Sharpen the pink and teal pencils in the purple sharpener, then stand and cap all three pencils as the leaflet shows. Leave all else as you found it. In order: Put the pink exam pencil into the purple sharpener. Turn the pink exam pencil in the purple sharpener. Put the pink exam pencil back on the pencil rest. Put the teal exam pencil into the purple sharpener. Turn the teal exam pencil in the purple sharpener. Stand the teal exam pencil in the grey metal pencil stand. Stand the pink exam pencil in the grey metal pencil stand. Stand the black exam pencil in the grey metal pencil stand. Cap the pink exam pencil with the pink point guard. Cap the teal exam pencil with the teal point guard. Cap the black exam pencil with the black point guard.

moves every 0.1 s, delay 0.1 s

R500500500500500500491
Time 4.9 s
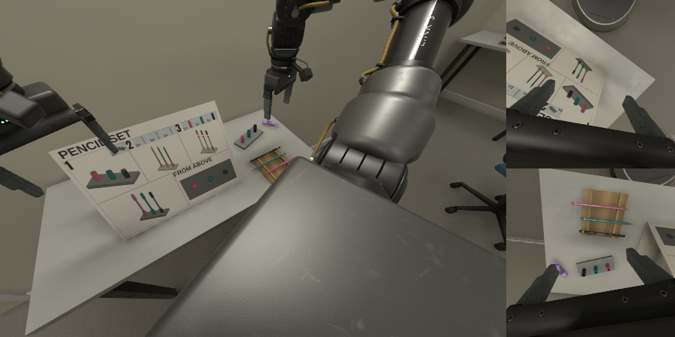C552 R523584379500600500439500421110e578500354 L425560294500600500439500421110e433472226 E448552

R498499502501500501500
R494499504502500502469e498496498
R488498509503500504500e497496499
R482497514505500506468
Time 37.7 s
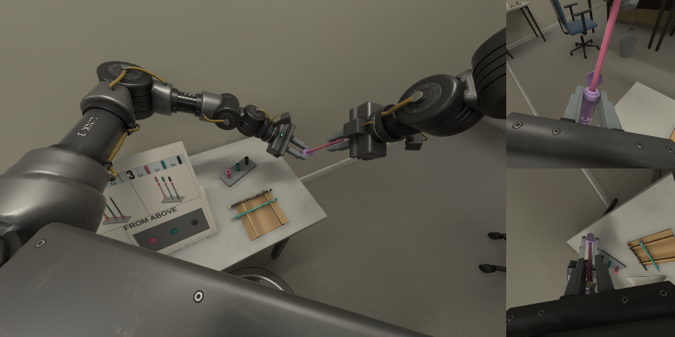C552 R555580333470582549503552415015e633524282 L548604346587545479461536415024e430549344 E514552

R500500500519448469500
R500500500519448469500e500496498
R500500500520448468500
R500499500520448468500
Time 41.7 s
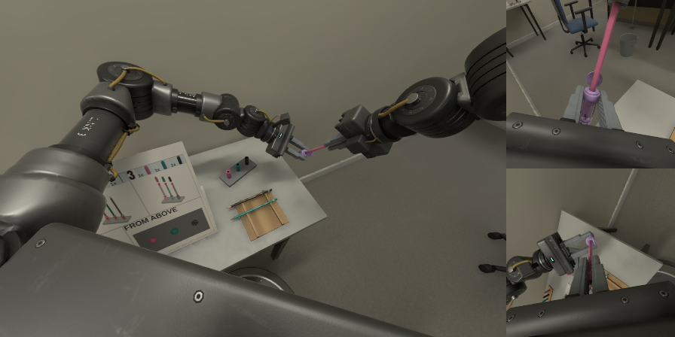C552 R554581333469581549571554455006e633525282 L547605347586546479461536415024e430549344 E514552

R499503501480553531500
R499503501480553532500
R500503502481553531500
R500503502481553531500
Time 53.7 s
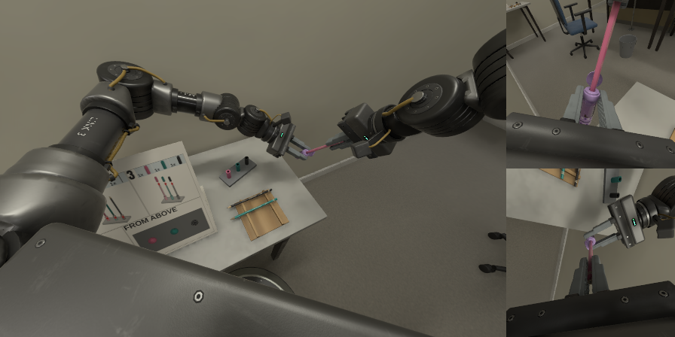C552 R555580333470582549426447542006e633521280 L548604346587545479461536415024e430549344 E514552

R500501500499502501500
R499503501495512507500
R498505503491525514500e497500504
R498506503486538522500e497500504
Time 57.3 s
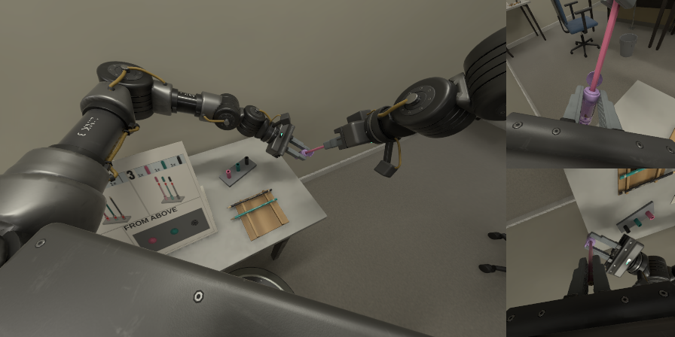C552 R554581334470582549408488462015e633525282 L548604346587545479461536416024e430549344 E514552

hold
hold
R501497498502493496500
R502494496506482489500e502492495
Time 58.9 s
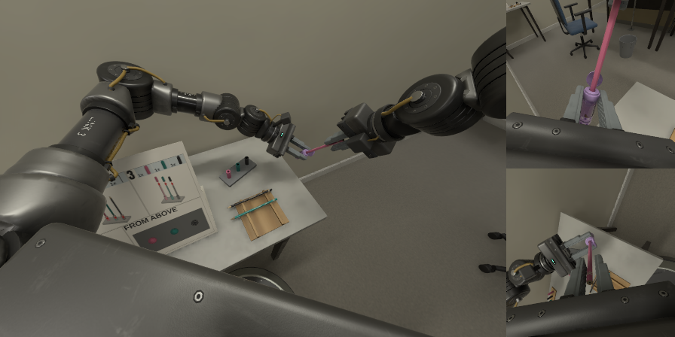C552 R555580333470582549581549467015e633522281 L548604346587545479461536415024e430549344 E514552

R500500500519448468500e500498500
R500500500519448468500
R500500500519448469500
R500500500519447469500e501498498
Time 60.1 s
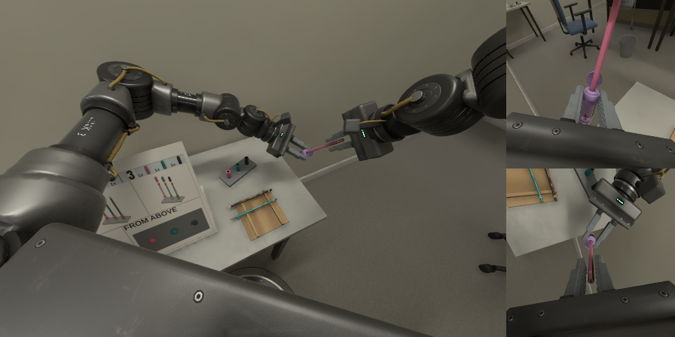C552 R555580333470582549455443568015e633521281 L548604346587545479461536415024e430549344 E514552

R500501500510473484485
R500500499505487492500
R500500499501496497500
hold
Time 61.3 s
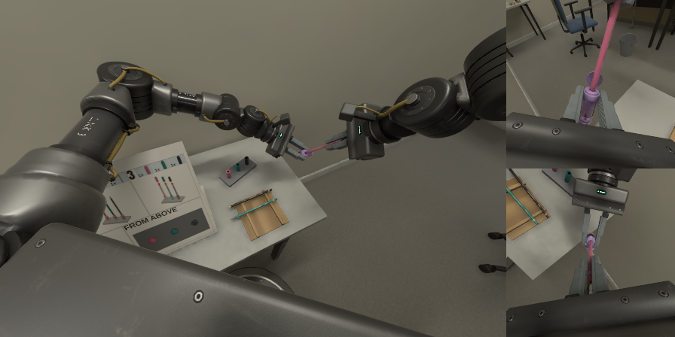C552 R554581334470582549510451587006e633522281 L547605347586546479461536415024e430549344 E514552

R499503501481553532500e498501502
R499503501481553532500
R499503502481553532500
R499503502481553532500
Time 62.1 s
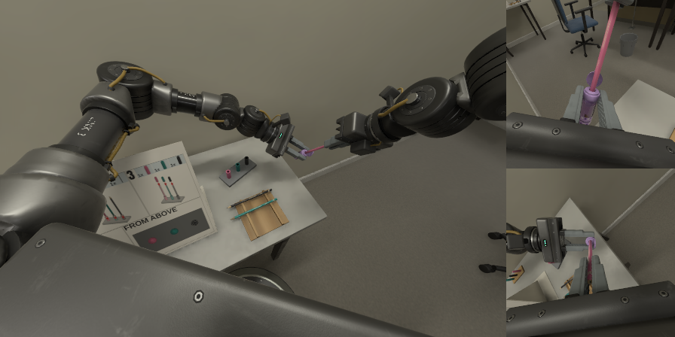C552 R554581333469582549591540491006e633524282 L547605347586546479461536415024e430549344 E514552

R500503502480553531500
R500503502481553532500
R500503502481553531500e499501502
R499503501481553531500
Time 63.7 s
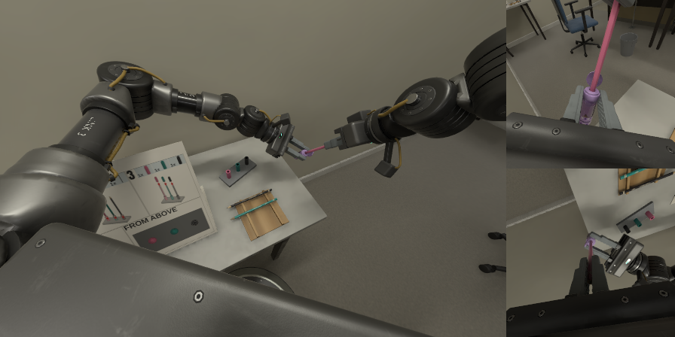C552 R554581334469581549408488462006e633525282 L547605347586546480461536415024e430549344 E514552

R499503501500501500510
R499503502500500500509
hold
hold
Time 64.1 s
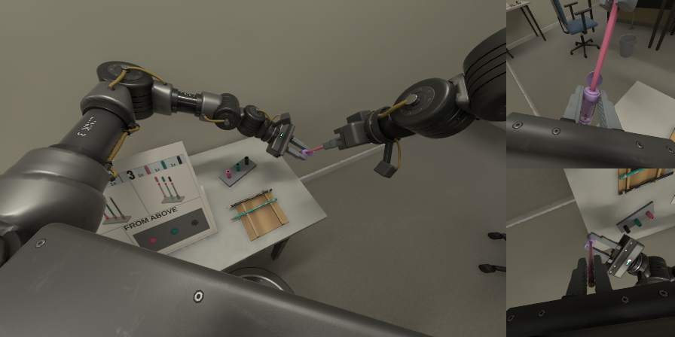C552 R554582334469582549408488462015e633525283 L548604346587545479461536416024e430549344 E514552

R500499500501499499500
R502495497504489493500
R503492495509476485500
R503494496514462477500
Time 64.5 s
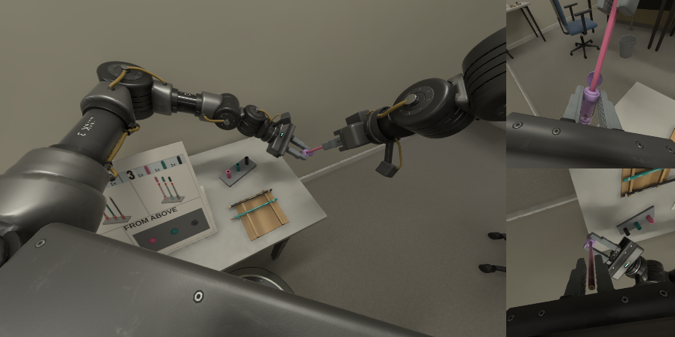C552 R554581333470582549412495453015e633525283 L548604346587545479461536415024e430549344 E514552

R501498498517454472500
R500500500518449469500e499496499
R499500500519449469500
R499499500519448468500
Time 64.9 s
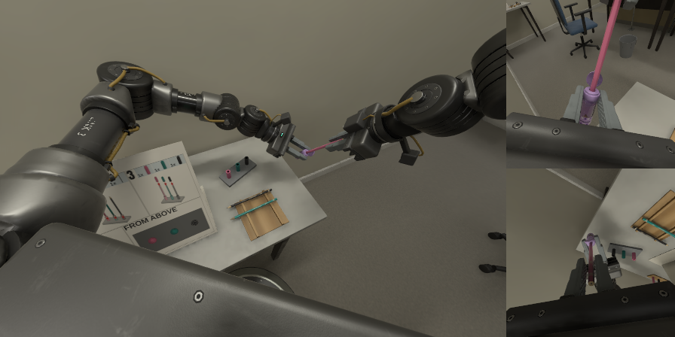C552 R555580333470582549462537415015e633524281 L548604346587545479461536415024e430549344 E514552

R500499499519448468500
R500500500519448468500
R500500500519448469500e501498498
R500500500519448469500
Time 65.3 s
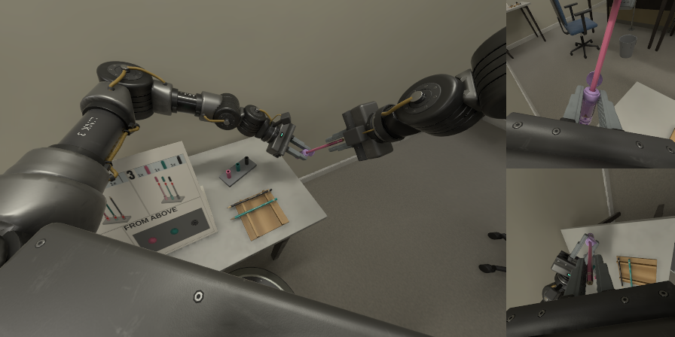C552 R554580333470582549552557436015e633523282 L548604346587545479461536415024e430549344 E514552

R500499500519448469500
R500500500519448469500
R500500500519448468500e501496499
R500500500519448469500
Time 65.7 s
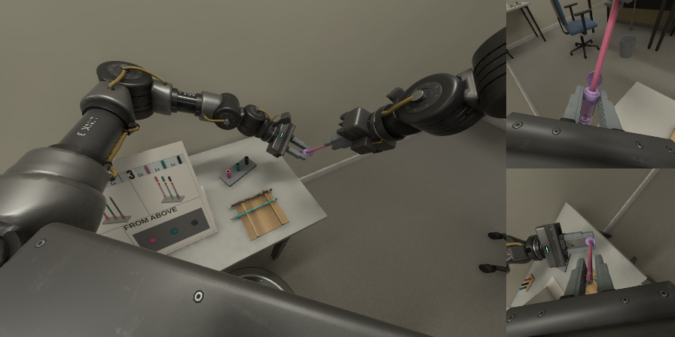C552 R555580333470582549593537496015e633523281 L548604346587545479461536415024e430549344 E514552

R500499500519448469500
R500500499519448469500
R500500500519449469500
R500500500519448469500
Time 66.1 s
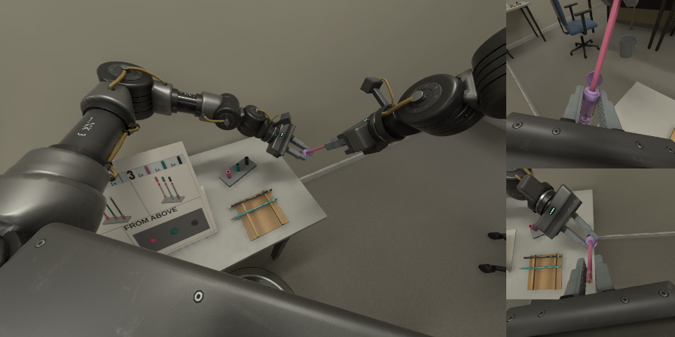C552 R555580333470582549576490564015e633522281 L548604346587545479461536415024e430549344 E514552

R500500500519448468500e500497499
R500500500519448469500
R499500499519447468500
R500500500519448469500
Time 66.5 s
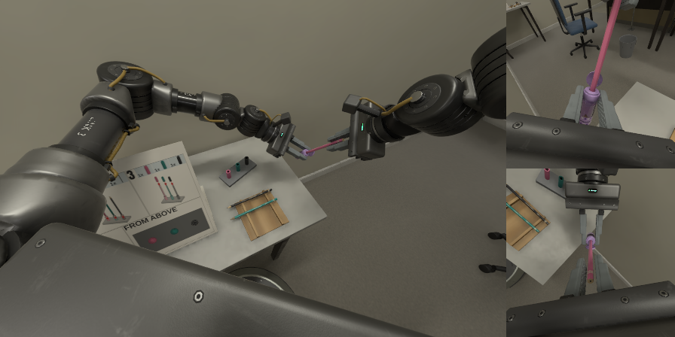C552 R555580333470582549505450587015e633522281 L548604346587545479461536415024e430549344 E514552

R500500500519450470500e500496498
R500500500516456474500
R500499499513465479485
R500500499507480488500
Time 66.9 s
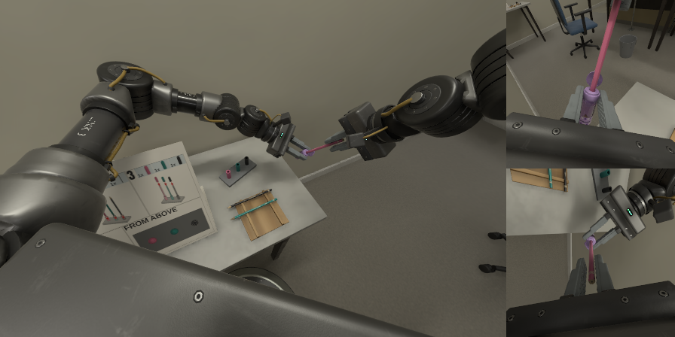C552 R555580333470582549436444553015e633521280 L548604346587545479461536415024e430549344 E514552

R500500500503492495500
hold
R500500500499502501500
R499502501496511506500
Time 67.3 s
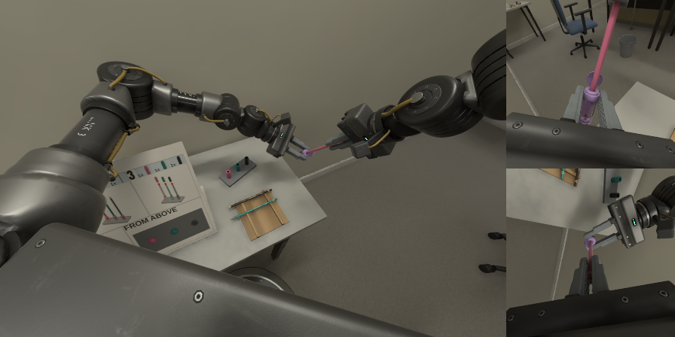C552 R555580333470582549426447542006e633521280 L548604346587545479461536415024e430549344 E514552

R498505503492521512500
R498506504488532519500
R498506503485540524500
R499505502484544526500
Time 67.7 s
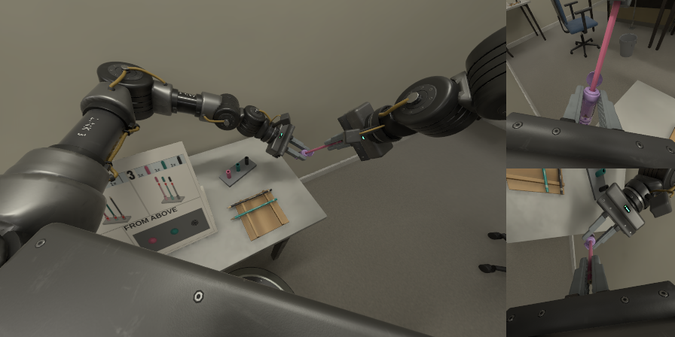C552 R554581333470582549454442568006e633522281 L547605347586546479461536415024e430549344 E514552

R499504501484544526500
R499504501486539523500e499502502
R499503501489531518500e500500501
R501499499493518511500
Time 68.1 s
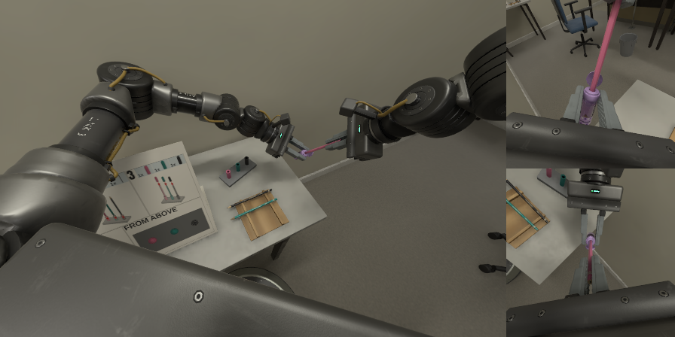C552 R554581333470582549517454587006e633523282 L547605347586546479461536415024e430549344 E514552

R502496497497508505500
hold
R500499499
hold
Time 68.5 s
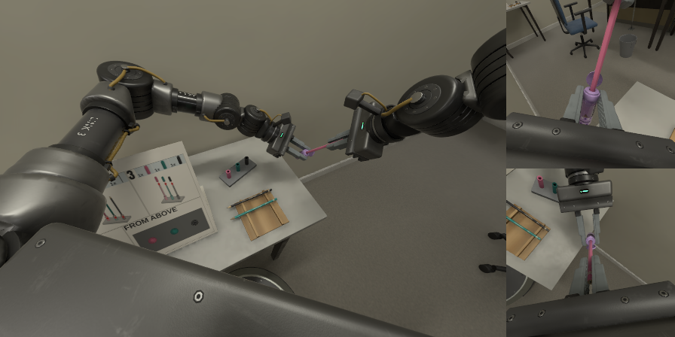C552 R555580333470582549529459586006e633522281 L548604346587545479460536416024e430549344 E514552

hold
hold
R500500499500500500514
hold
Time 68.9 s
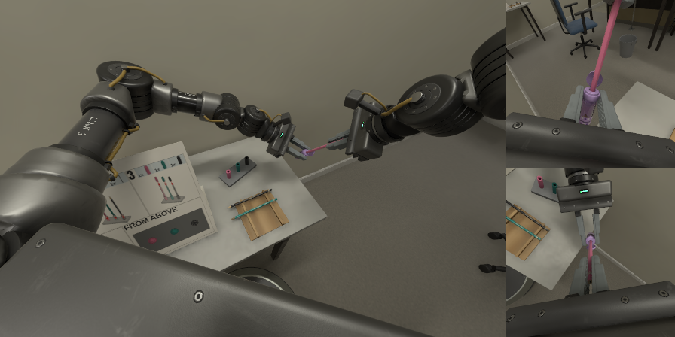C552 R555580333470582549530459586006e633522281 L548604346587545479461536415024e430549344 E514552

R500500500
hold
R500499500500499501500
R501499499502498504500
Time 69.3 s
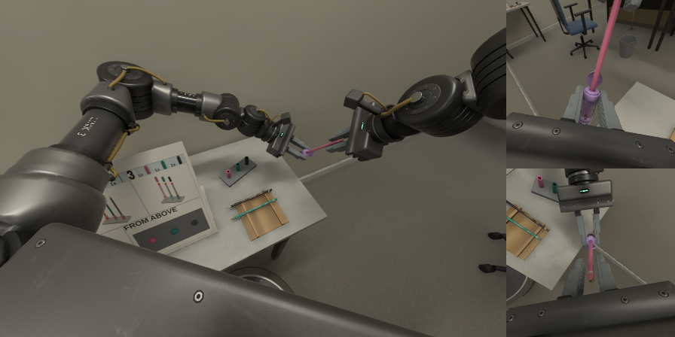C552 R555580333470582549529459586020e633522281 L548604346587545479461536415024e430549344 E514552

R502499499503496509500
R503499498505492517500
R503499498508488524500
R505500498510487528500
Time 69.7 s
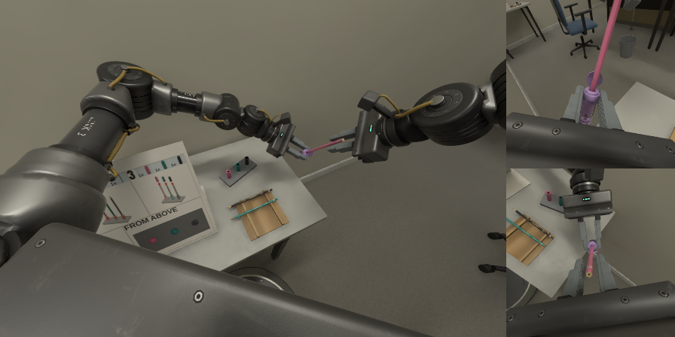C552 R555580332454573550529460587020e641530275 L548604346587545479461536415024e430549344 E514552

R505501499511486530500
R504503501511485531500e523556454
R502505502512485532500
R501507504512486532500
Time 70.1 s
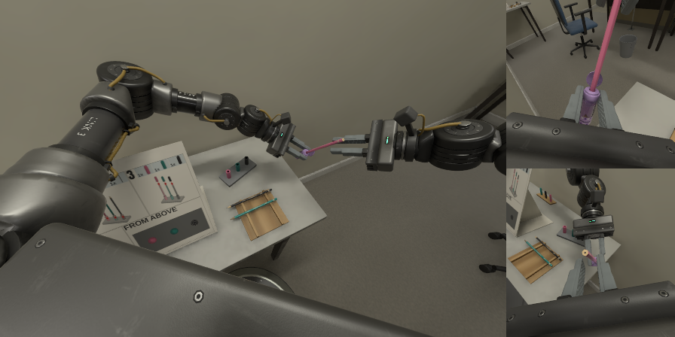C552 R556580332421541545529460587020e654553257 L548604346587545479461536415024e430549344 E514552

R499508505512486532500
R496508506511485531500
R493509507511485531500
R490509507511486530500
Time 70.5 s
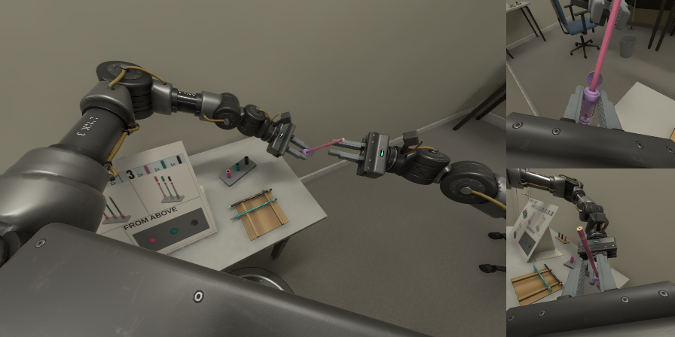C552 R555583334405498530528459587020e653572253 L548604346587545479461536415024e430549344 E514552

R489509507510487528500
R490506505508490522500
R492504503505494515500
hold
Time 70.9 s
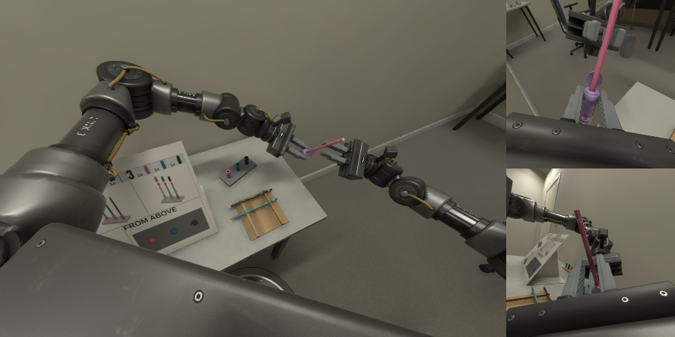C552 R552586336408463513529459586020e641592262 L548604346587545479461536415024e430549344 E514552

R498501500501499503480
hold
hold
hold
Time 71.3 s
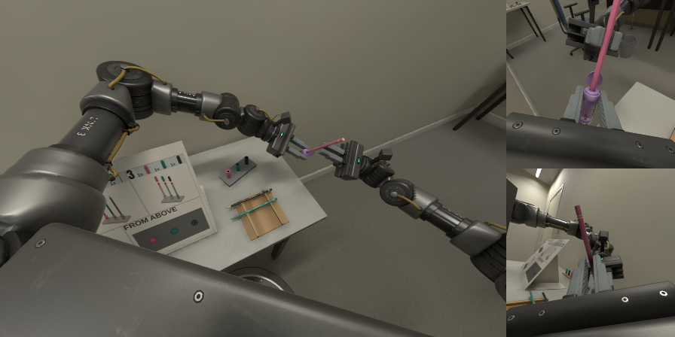C552 R551586337410459511529459586006e638597263 L548604346587545479460536416024e430549344 E514552

hold
hold
hold
hold
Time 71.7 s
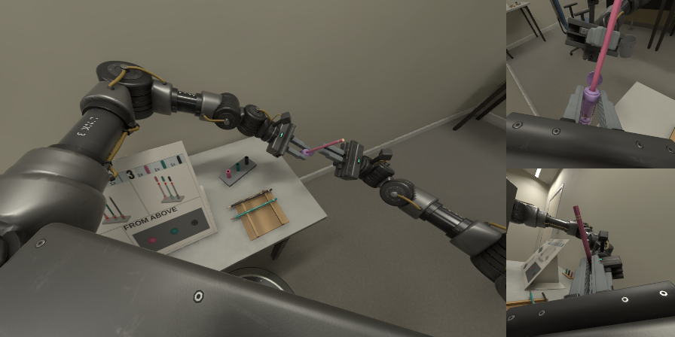C552 R551586337409459511529459586005e638597263 L548604346587545479460536416024e430549344 E514552

R500498499
R500496498
R502493496
R503490494
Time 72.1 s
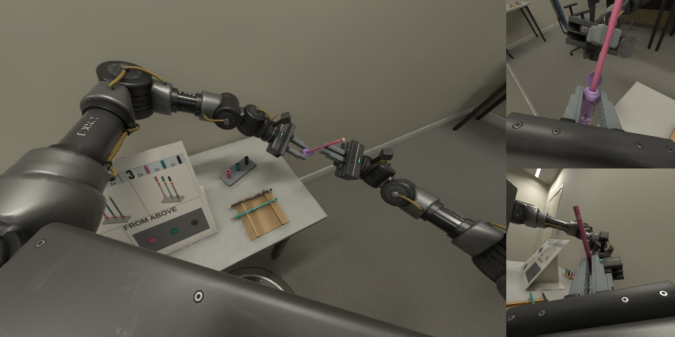C552 R551585336409459511529459586005e638596263 L548604346587545479461536415024e430549344 E514552

R505486491
R506483490
R507481489
R506482489
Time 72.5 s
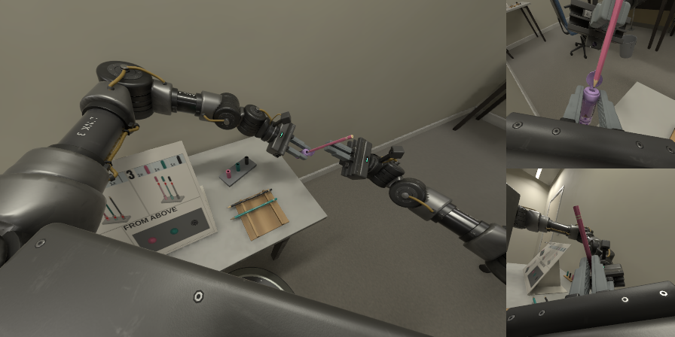C552 R553580333409459511529459586005e641594260 L548604346587545479461536415024e430549344 E514552

R505486491
R503490494
hold
hold
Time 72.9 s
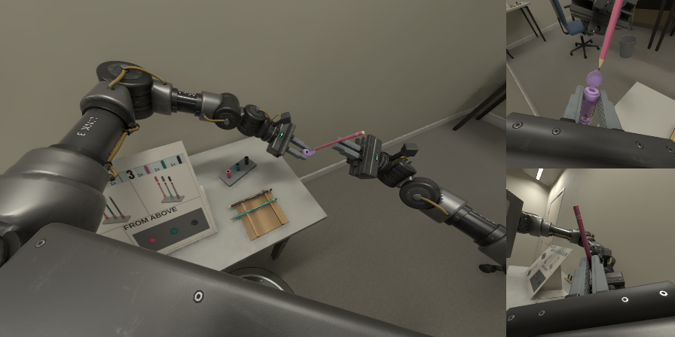C552 R555575330409459511529459586005e644591257 L548604346587545479461536415024e430549344 E514552

hold
R499500497499500496500
R496500493499500490500
R488503488499500480500
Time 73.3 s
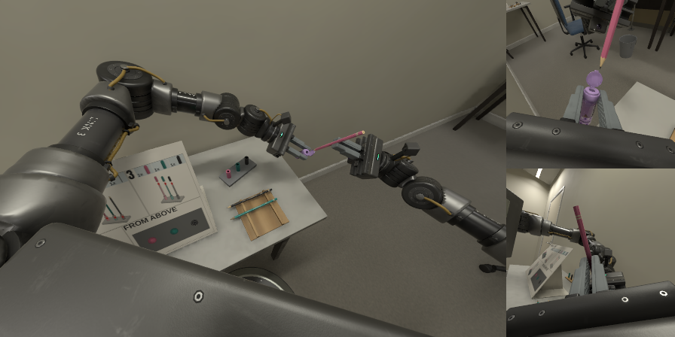C552 R555575329408462511528458586005e645590257 L548604346587545479461536415024e430549344 E514552

R480509483498500471500
R473518480497499464500
R468526479497499460500
R465531480497499458500
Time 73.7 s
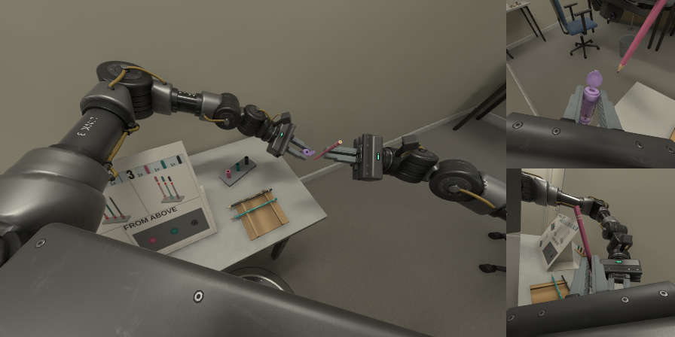C552 R546579323401500511510453588005e651575257 L548604346587545479461536415024e430549344 E514552

R464534481497499457500e485451542
R465535482496499457500e471450556
R465536482496498457500e456446568
R467538482497498458500e437446572
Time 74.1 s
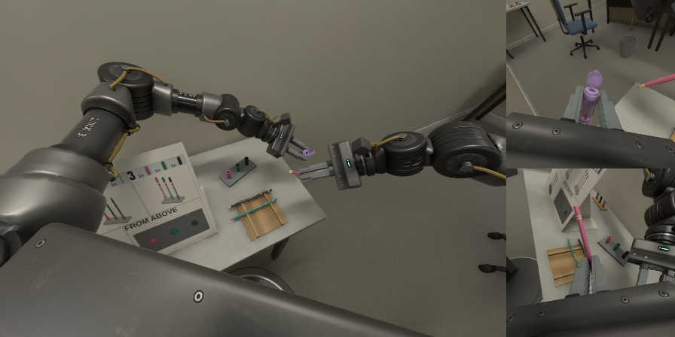C552 R532594315417555509482459590005e646557272 L548605346587545479460536416024e430550344 E514552

R468539483497498458500
R470541484496498459500
R473543484496498460500
R479545485497498463500
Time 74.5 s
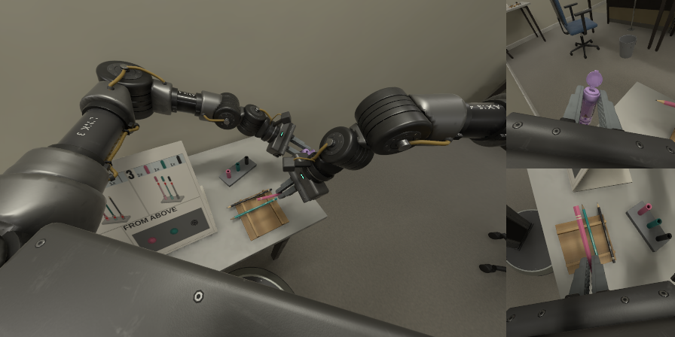C552 R520609308459591503462480590005e615536300 L548604346587545479461536415024e430549344 E514552

R484544488497498468500
R491539492498499478500
R495534494499499487500
R499526497500499495500
